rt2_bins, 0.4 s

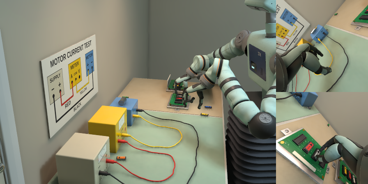R 425 -185 44, 1 0 -100, 97 -25 1, 7, tips 13 25 104, 13 54 105, 5 37 62. L 433 153 121, 0 0 -100, -96 29 0, 30, tips 13 -10 105, 13 -69 105, 5 -37 63. Base. Camera 704 1331 638, -3 -93 -36, -100 3 0

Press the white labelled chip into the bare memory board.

0 148 125 145 128 129 132 149 128 114 128 129 142 127 128 128 128 129 128 128 128 128 128 160 128 128 128 128 128 128 128 128 128 128 128 128
